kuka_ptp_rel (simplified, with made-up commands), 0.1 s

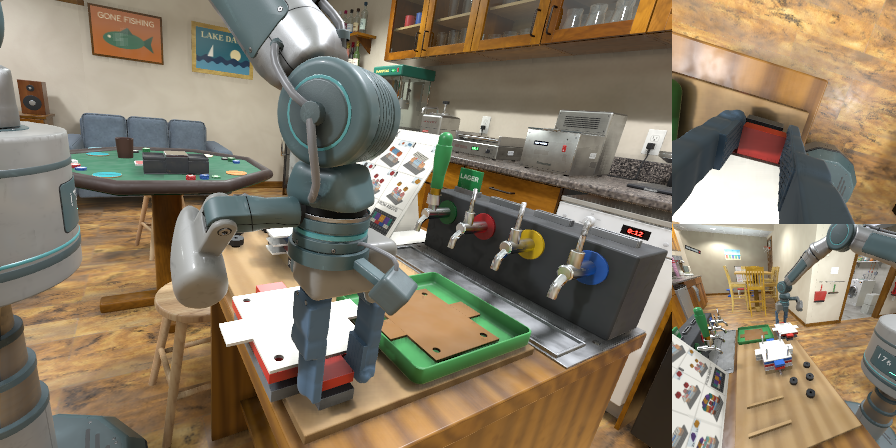R joints 59 65 69 0 46 -145, 383 -593 44, 0 -1 -100, -100 6 0, 39. Torso joints 258. Camera 228 -828 295, 53 79 -30, 84 -53 10

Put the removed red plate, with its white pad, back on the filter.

PTP_REL {A1 -0.09, A2 -2.07, A3 0.58, A4 -0.01, A5 1.49, A6 0.10}
GRIP(29.4)
